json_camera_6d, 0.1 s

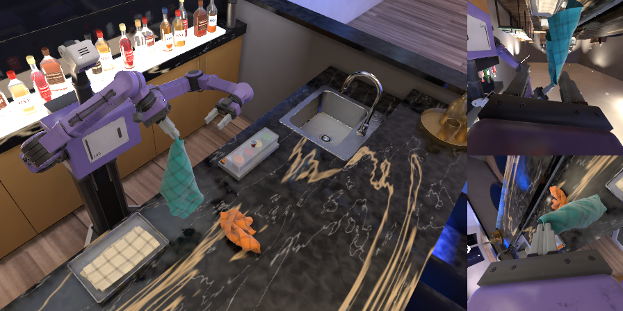R -195 -72 1085, 56 69 46, -83 50 26, 2. L -82 -135 1364, -61 68 -41, 78 40 -48, 60. Base. Camera 1261, 8 -68 -73
{"right": {"position": [-0.195, -0.072, 1.085], "rotation": [0.050, 0.523, -0.851, -0.826, 0.501, 0.260], "gripper": 0.002}, "left": {"position": [-0.082, -0.135, 1.364], "rotation": [0.165, 0.613, 0.772, 0.778, 0.401, -0.485], "gripper": 0.060}, "base": [0.000, 0.000, 0.000]}

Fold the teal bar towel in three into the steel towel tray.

{"right": {"position": [-0.197, -0.071, 1.083], "rotation": [-0.087, 0.583, -0.808, -0.831, 0.404, 0.382], "gripper": 0.001}, "left": {"position": [-0.082, -0.135, 1.364], "rotation": [0.165, 0.613, 0.773, 0.778, 0.401, -0.484], "gripper": 0.060}, "base": [0.000, 0.000, 0.000]}
